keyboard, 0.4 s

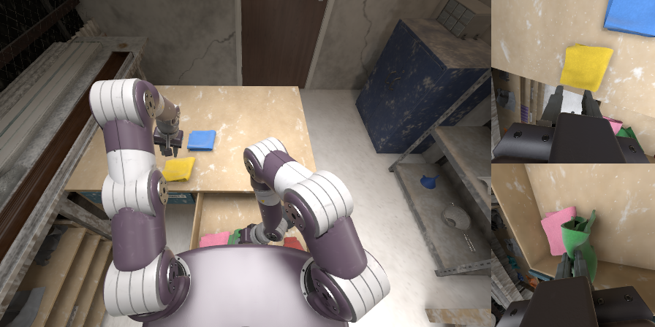R -24 847 209, -53 85 0, 85 53 0, 10. L -301 660 514, -26 96 6, 97 26 1, 35. Base. Head 0 55. Camera 1649, 0 82 57, 100 0 0

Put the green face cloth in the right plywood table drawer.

R> d7 f4 x5
